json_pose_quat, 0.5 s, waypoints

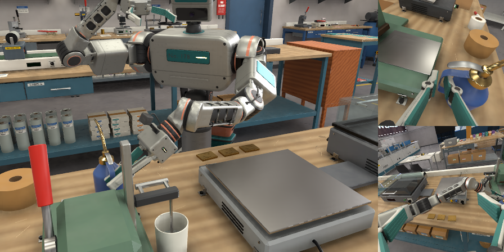R 438 11 436, 40 85 -34, 90 -43 -3, 144. L 911 118 71, 63 -53 -56, -64 -76 0, 15. Camera 1493 576 506, -86 -36 -37, -39 92 0
{"right": {"position": [0.438, 0.011, 0.436], "rotation": [0.314, -0.698, -0.429, -0.479], "gripper": 0.144}, "left": {"position": [0.911, 0.118, 0.071], "rotation": [0.162, 0.830, -0.302, 0.440], "gripper": 0.015}}

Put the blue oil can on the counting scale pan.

{"right": {"rotation": [0.314, -0.698, -0.430, -0.479]}, "left": {"position": [0.914, 0.117, 0.069], "rotation": [0.160, 0.830, -0.302, 0.441], "gripper": 0.000}}
